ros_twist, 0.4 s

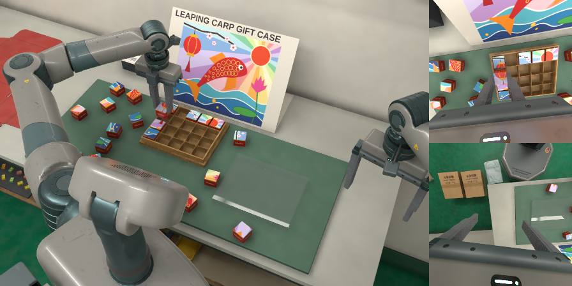R 579 -160 1051, -1 0 -100, -12 99 0, 128. L 532 531 889, 0 0 -100, 34 -94 0, 35. Base. Camera -91 -339 1921, 46 47 -75, 71 -70 -1

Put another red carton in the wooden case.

right_twist: {linear: {x: 0.000, y: 0.000, z: 0.000}, angular: {x: 0.00, y: 0.00, z: 0.00}}
right_gripper: {position: 0.128}
left_twist: {linear: {x: 0.000, y: -0.001, z: -0.017}, angular: {x: 0.00, y: 0.00, z: 0.00}}
left_gripper: {position: 0.031}
cmd_vel: {linear: {x: 0.000, y: 0.000}, angular: {z: 0.000}}
